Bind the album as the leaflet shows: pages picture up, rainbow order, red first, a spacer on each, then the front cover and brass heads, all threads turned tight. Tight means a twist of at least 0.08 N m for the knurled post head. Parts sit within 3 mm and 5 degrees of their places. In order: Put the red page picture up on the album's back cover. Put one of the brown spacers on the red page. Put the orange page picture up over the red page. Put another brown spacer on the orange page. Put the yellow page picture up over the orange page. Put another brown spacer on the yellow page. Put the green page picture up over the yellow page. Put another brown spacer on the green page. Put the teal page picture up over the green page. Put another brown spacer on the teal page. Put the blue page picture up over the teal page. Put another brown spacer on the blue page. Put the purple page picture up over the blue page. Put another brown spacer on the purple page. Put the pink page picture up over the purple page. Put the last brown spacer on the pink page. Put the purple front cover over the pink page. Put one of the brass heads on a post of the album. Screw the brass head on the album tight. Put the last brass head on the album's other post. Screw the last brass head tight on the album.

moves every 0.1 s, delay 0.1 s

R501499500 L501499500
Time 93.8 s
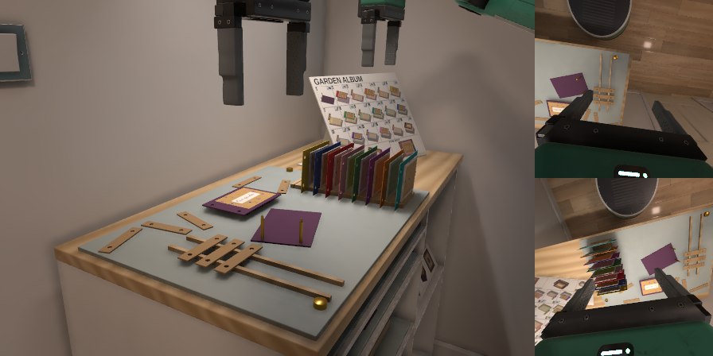C517 R551511463500600500442500418110e625468520 L498516374500600500442500419110e500477282

B501496499
B503487498
R503500502 B505474497
B508462495
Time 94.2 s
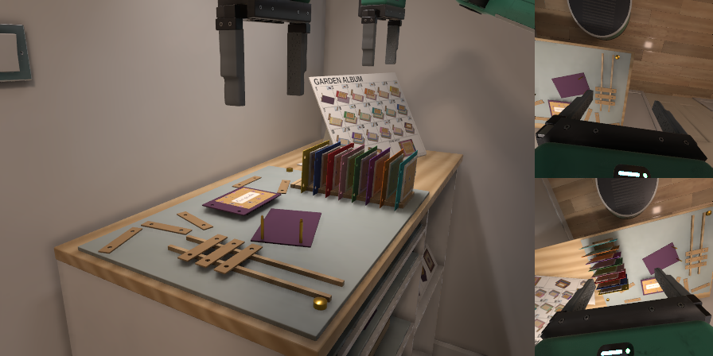C517 R552510466500600501442501419110e627468522 L498517377500600501442501419110e500477285

B510452493
B511445492
B512441492
B512441492
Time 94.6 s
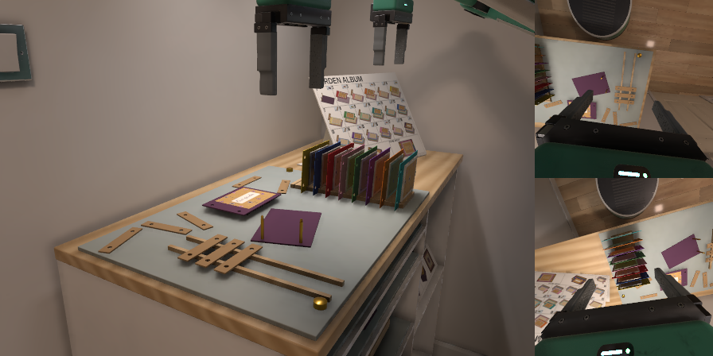C517 R564511490500600500440500420110e639469541 L509516402500600500440500420110e507476307

B512442492
B511448493
B509456494
B507466495
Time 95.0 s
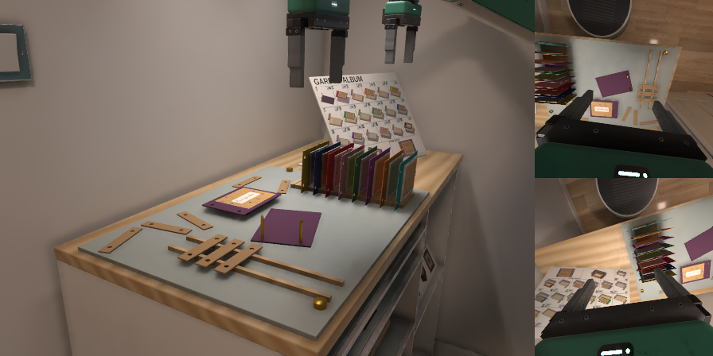C517 R577511514500600500438500421110e652468564 L519516428500600500438500421110e516477332

B505478497
hold
hold
hold
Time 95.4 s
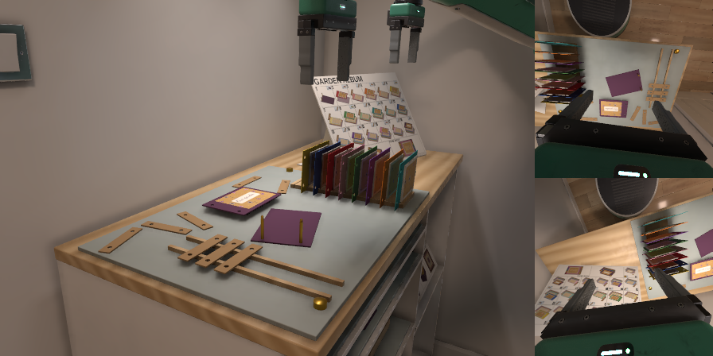C517 R581511522500600500438500422110e658468573 L523516436500600500438500422110e520477343

hold
hold
hold
hold
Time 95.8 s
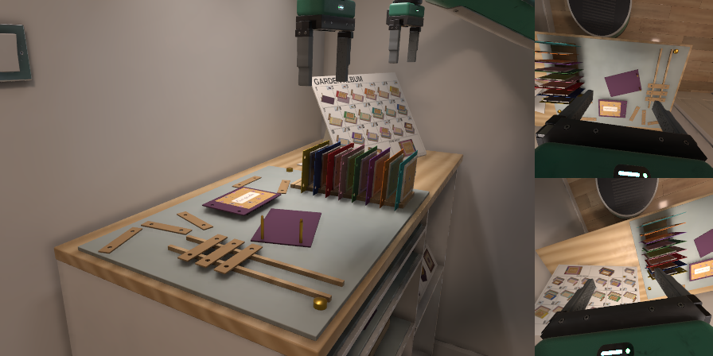C517 R581511521500600500438500422110e658468573 L523516435500600500438500422110e520477343

hold
hold
hold
R499503499500503500460 L502499499500503500500
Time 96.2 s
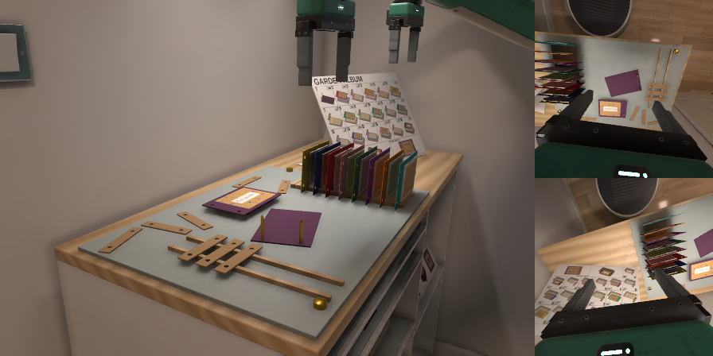C517 R581511521500600500438500422110e658468573 L522516435500600500438500422110e520477343

R496507498500507500460 L502500497500507500500
R492512496500512500460 L502501493500511500500
R489515494500516501460 L503501491500515500500
R487517494500518501460 L503500490500517500500
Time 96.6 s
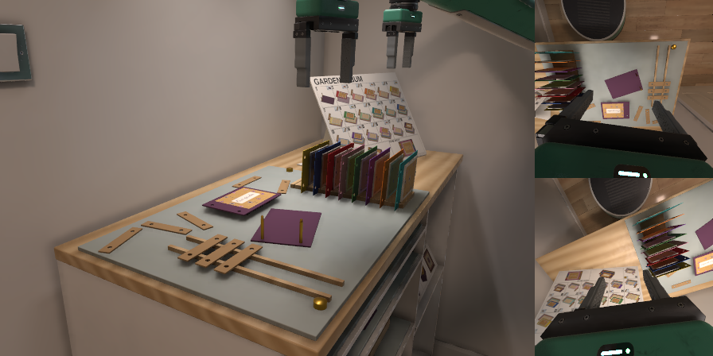C517 R578515520500600500428500431059e656469573 L523517433500600500428500431110e520478342

R487518494500518501473 L503500490500518500500
R487518494500518501500 L504501490500518500500
R487518494500518500500e486502495 L504502490500517500500
R488518494500518500500e486500494 L503501491500517500500
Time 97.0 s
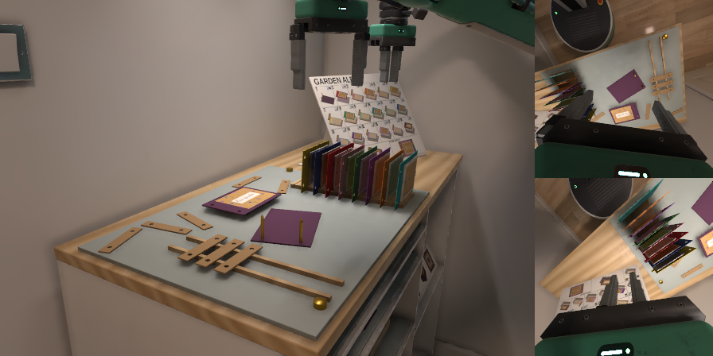C517 R571523517499600500412500453022e650471571 L524518428500600500412500453110e521481338

R487518494500519501500e486503495 L503501491500518500500
R487517495500518501500 L503501490500518501500
R488517495500518501500 L504501490500517501500
R488518494500518501500 L504500490500517500500
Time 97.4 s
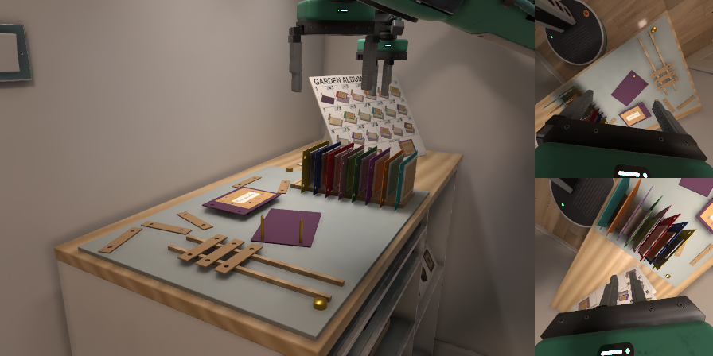C517 R565531514499600501402499480022e643471569 L524519424500600500402500478110e523483334

R487518494500518501500 L504500491500517500500
R487518494500518501500 L503501491500517500500e504503494
R488518494500518500500 L503501491500518500500e505501493
R488517495500518501500 L504501491500518500500
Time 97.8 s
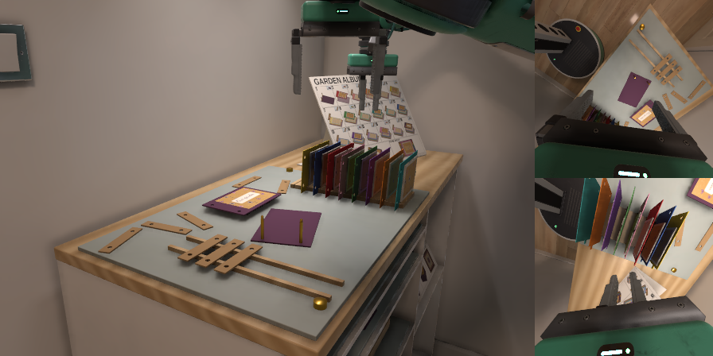C517 R559540512499600501400499508022e637474566 L525519420500600500400500505110e525486330

R488518495500518501500 L504501490500517500500
R487518495500518501500 L504501490500517500500
R487517494500518501500 L503500491500517500500
R488516494500517501500 L503500491500517500500
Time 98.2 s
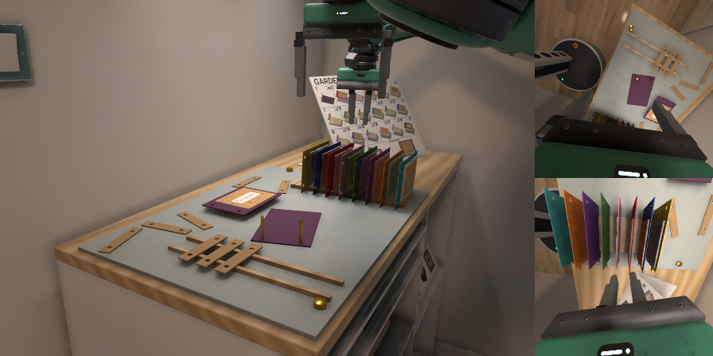C517 R553548509498600501406498535022e630477563 L526520416500600501405500531110e527488326

R490515495500515501500 L504501491499518500500
R494510497500510500500 L504501491499516500500
R497505498500505500500 L503500493500514500500
R499502500500503501500 L503500495500510500500
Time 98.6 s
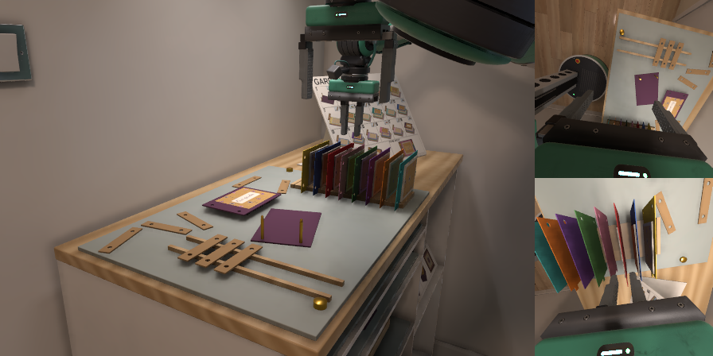C517 R548554507499600501415498552022e625480560 L527521412500600500416500554110e529490323

L502500497500506500500
L502499498
hold
hold
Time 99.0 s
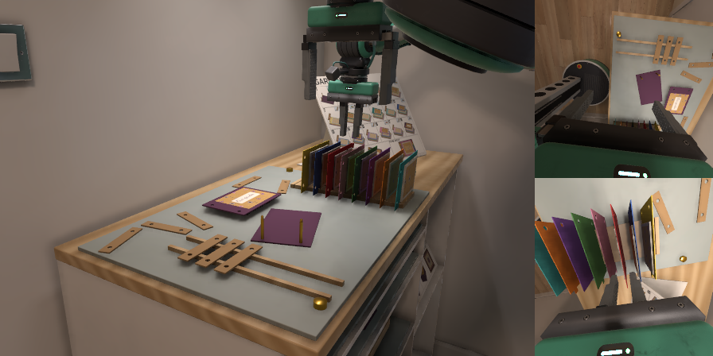C517 R548554507498600501416497554022e625480560 L527521410500600500421500561110e530492321

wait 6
R503498500 L503498501
hold
hold
hold
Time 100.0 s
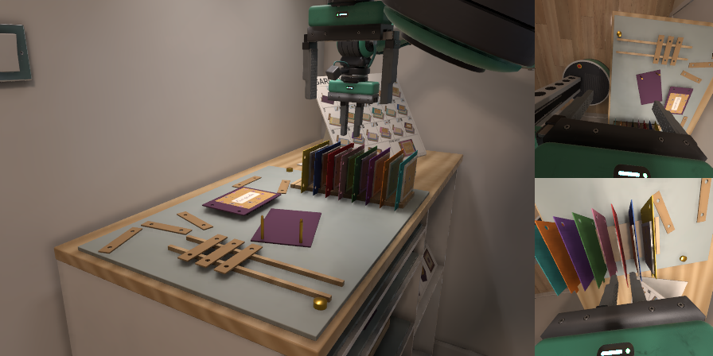C517 R548554507498600501416497554022e625480560 L527521411500600500420500561110e530492321

R501506500e497502498
R500514499e495506498
R500520499e494510498
R500523499
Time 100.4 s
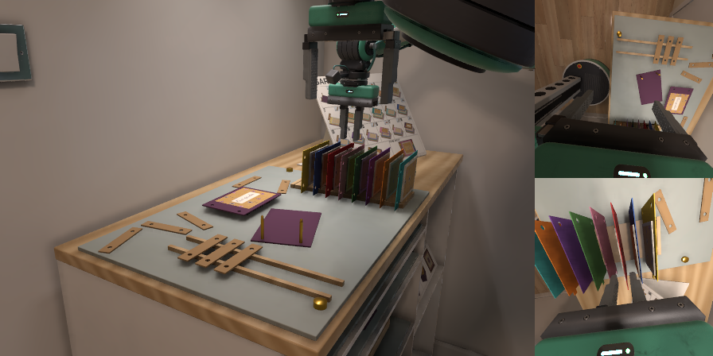C517 R548557507498600502416497554022e624481560 L527521411500600500420500561110e530491321

R501519500
R501512500
R502505500500500500500
hold
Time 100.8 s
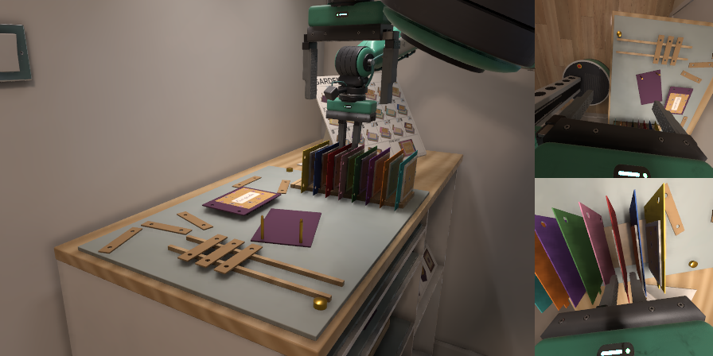C517 R548565507498600501416498554022e623485560 L527521411501600500420500561110e530492321

hold
hold
R501499501500500500478
hold
hold
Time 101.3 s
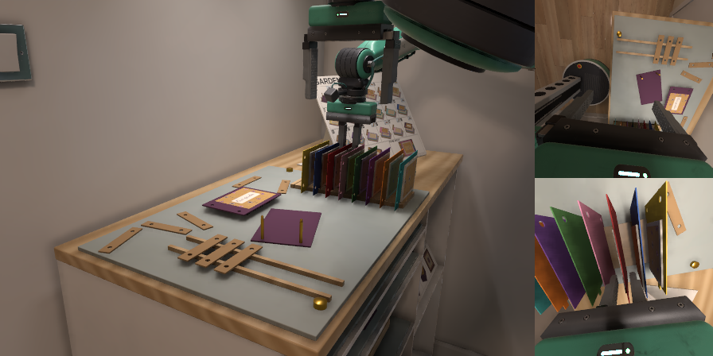C517 R548566507498600501416498554019e622485560 L527521411500600500420500561110e530492321

hold
R502494499
R502484499
R502470500
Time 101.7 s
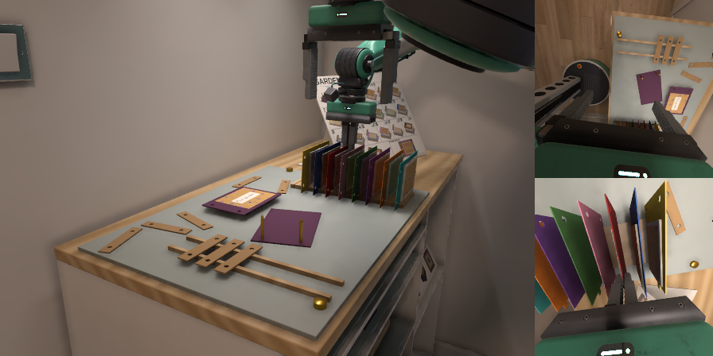C517 R548565507498600502416498554004e623485560 L527521411501600500420500561110e530492321

R501455500
R501447500
R502446499499500500500
R504456496497502497500e503481495
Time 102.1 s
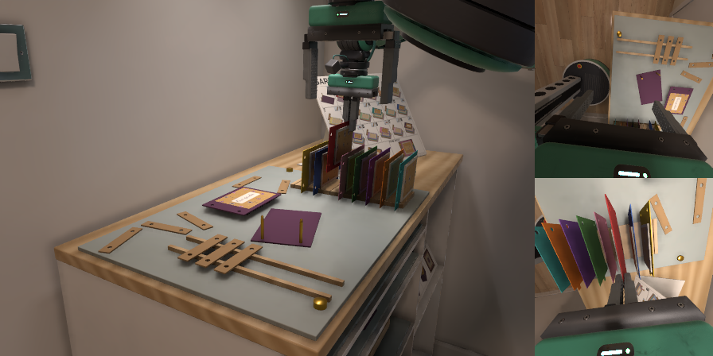C517 R548548507498600502416498554004e625477559 L527521411500600500420500561110e530492321

R507473491494506493500
R509487486491509489500
R510493484490510488500
R510494484490510488500
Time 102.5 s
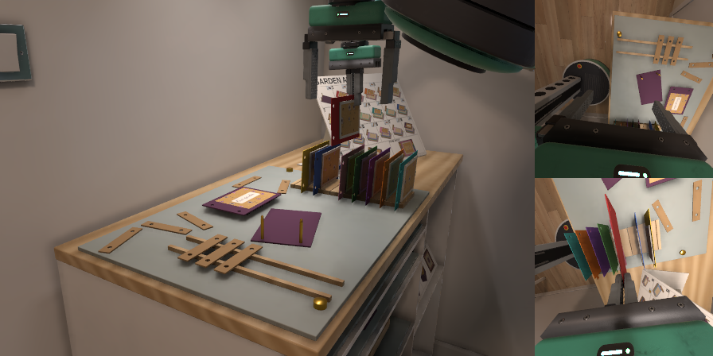C517 R550535503508599493421511560004e625472558 L527521410500600500420500561110e530492321

R510495484489510489500
R511495483488510489500
R510495483488510489500
R509497484488510490500
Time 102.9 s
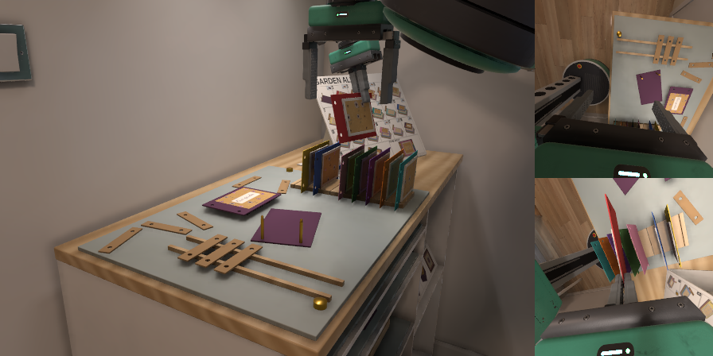C517 R554533496522594474434534567004e623476558 L527521411500600500420500561110e530492321

R509498484488510490500
R509498483487510491500
R509498483486510492500
R509499483486510492500
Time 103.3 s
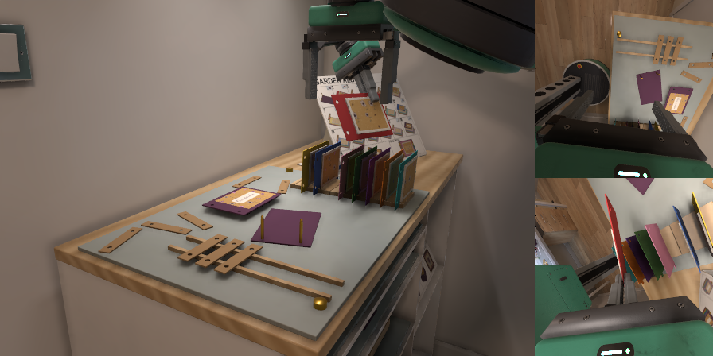C517 R557532488530583453452555568004e623483560 L527521411500600500420500561110e530492321

R508500483486510492500e504519507
R507500483486510492500e506521508 L503498503500502501500
R507500483485510493500e508524509 L506497507500505501500
R507501484485510494500e509526509 L511496515500508500500
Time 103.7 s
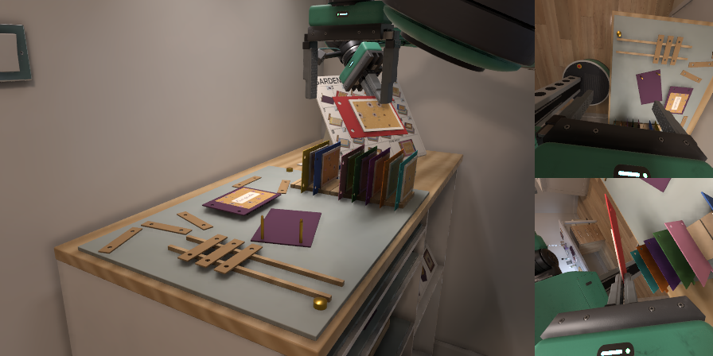C517 R560532480530567433469574560004e626491563 L527521411500600500421500562110e530491321

R507501485485510494500e511525509 L516494523500513500500
R506501486485510495500 L518494528500516500500e484483526
R506502486484511496500 L519496529500517500500e484482528
R506503486484510496500 L519499529500517500500e485482529
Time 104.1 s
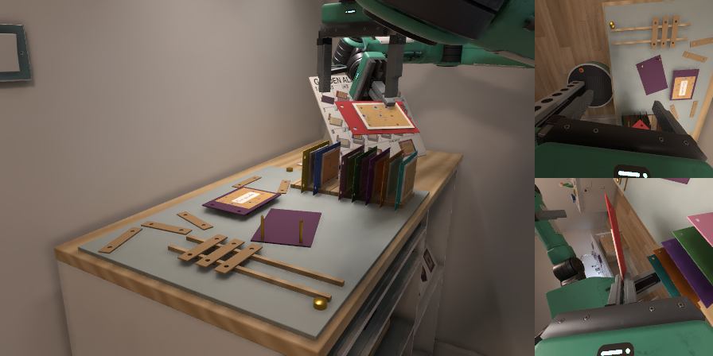C517 R562533474524547415485588545004e631502567 L533519420500600500434500575110e525486330

R505504486484510497500 L520502529500517500500e485486532
R504503487484510497500 L519503530501517500500
R505504488484510498500 L519506529501516500500
R505505489485510498500 L519508528500516500500
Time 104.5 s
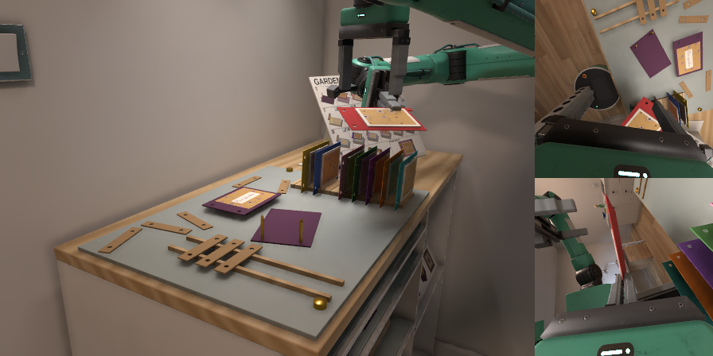C517 R564534467512524404495597524004e637516570 L541520433500600500455500590110e518479344

R504504489486510498500 L519509528500517500500
R503503492489508498500 L518511528501517500500
R503501495492505499500 L517514527501517500500e491497535
R502501496495502500500 L516515524500516500500
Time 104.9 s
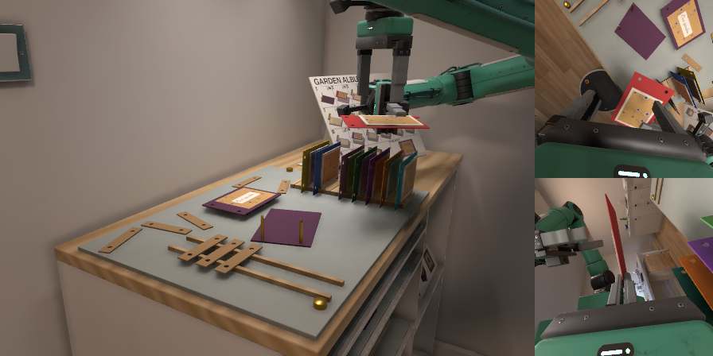C517 R565536463498504400500600504004e644530570 L549525445500600500479500598110e513477359

R502500498498501500500 L514513521500514500500
L512510517501511500500
L508506510501507500500
L505503505500504500500
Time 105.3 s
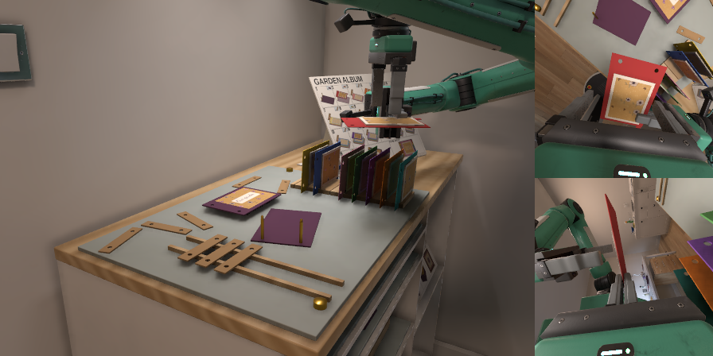C517 R565537462495499400500600499004e645533570 L555531454500600500501500600110e511477373

L502501502500502500500
hold
hold
hold
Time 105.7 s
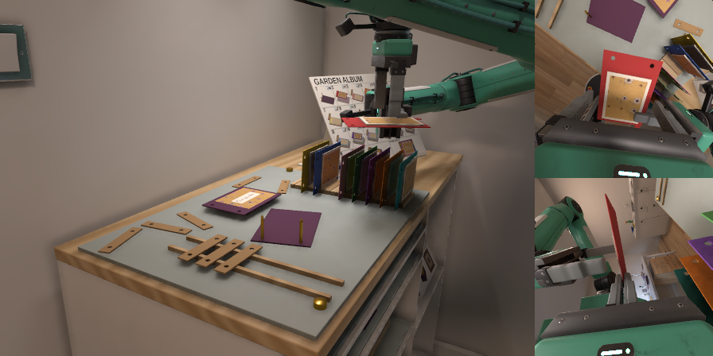C517 R565537462496500400500600500004e645533570 L556532456500600500505500600110e510478375

L502499500
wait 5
R501499499 L501500499
hold
hold
hold
L502505501501501500500
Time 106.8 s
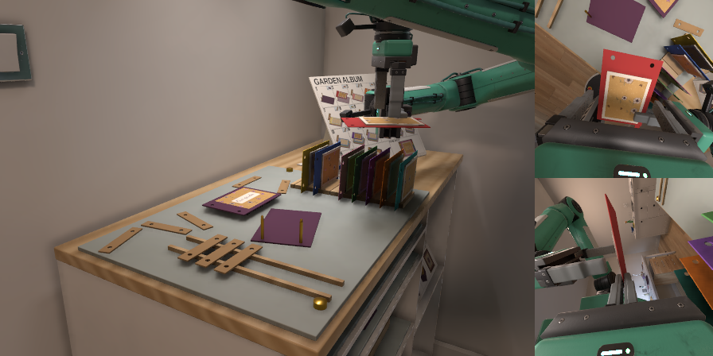C517 R565537462496500400500600500004e645533570 L556532456500600500505500600110e510478375

L503511502
L502512501501501500500
L502511500
R501499499
